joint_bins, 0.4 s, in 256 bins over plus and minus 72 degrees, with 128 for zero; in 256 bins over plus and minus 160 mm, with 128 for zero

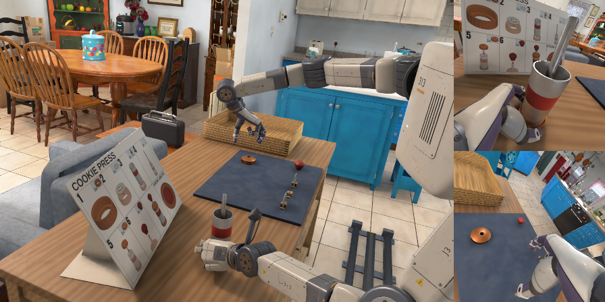R joints 76 55 -95 54 -99 106 -21, 481 -569 180, 0 1 -100, -95 -33 0, 82, tips 15 -2 125, 24 95 125, 7 95 125, -10 40 66, -21 39 59. L joints 26 16 -62 74 25 -18 68, 525 -84 19, -4 -74 -67, -100 5 0, 58, tips 15 -10 124, 24 -83 126, 6 -84 125, -11 -43 56, -22 -42 51. Torso joints 791. Base. Camera 483 719 656, 5 -92 -38, -99 -9 8

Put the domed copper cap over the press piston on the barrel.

126 144 119 143 100 91 75 216 128 128 128 128 128 128 128 128 128 128 128 128 128 128 128 128 128 128 128 128 128 128 115 128 128 128 128 128 128 128 128 128 128 128 128 128 128 128 128 128 128 128
